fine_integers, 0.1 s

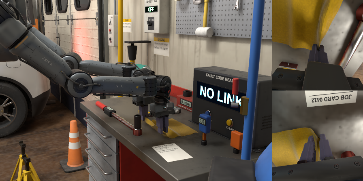R 653 -152 37, 6 1 -100, -98 -16 -6, 15. L 629 32 39, 5 2 -100, -98 -17 -6, 4. Base. Camera 180 -1297 493, 29 93 -22, 96 -29 0
65309,-15206,3702,-23643,20044,-617,1541,62853,3197,3939,-23630,19969,-476,406,0,0,0

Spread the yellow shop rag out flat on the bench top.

63996,-15430,5703,-23670,20069,-494,4441,61597,2862,5839,-23684,20018,-546,4407,-3,12,3
